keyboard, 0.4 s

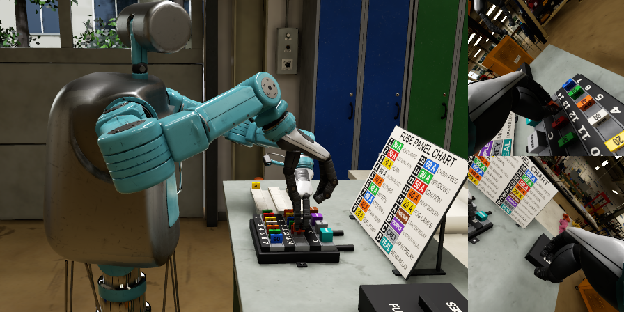R 144 313 967, 0 100 0, 100 0 7, 27, tips 15 26 124, 21 68 126, 4 68 125. L 167 477 1239, 1 100 -9, -6 9 99, 4, tips 16 -37 124, 21 -56 126, 4 -56 125. Base. Camera 559, 0 24 97, 100 -1 0

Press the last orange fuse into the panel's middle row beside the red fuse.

L> f18 s1 x4 thumb 0 -9 -5 index -1 7 -2 middle 0 4 -1
